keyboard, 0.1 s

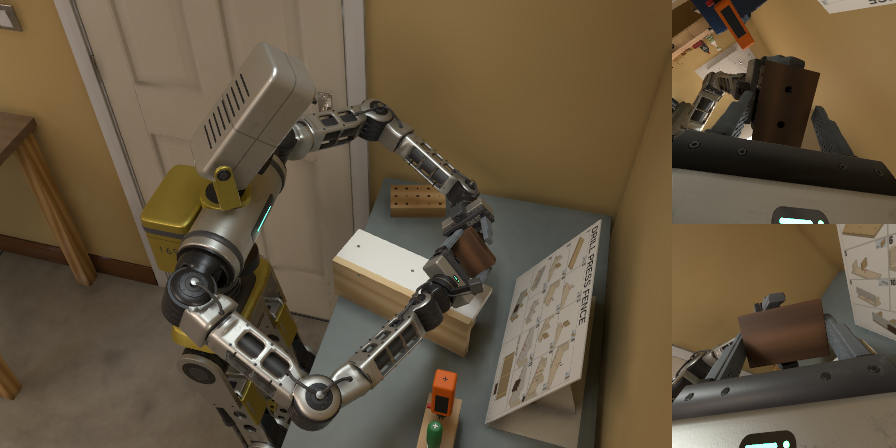R 228 1182 1021, 56 11 82, 59 64 -49, 90. L 231 1186 1038, -4 -18 -98, 77 -63 8, 74. Base. Camera 1445, -4 73 69, 100 5 0

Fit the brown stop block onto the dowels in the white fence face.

R> x10 L> z11
